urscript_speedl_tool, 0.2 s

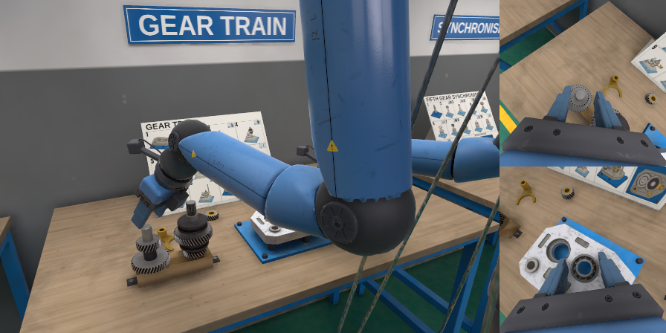R 115 414 791, -56 79 25, 41 0 91, 57. L -217 331 605, -52 80 31, 51 0 86, 44. Base. Camera 493, 0 35 94, 100 1 0

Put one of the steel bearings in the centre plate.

speedl(in_tool([0.001, 0.001, -0.003, 0.00, 0.00, 0.00]), a=5) # right
rq_move(88) # right
speedl(in_tool([0.000, 0.000, 0.000, 0.00, 0.00, 0.00]), a=5) # left
rq_move(134) # left
set_base([0.000, 0.000, 0.00])
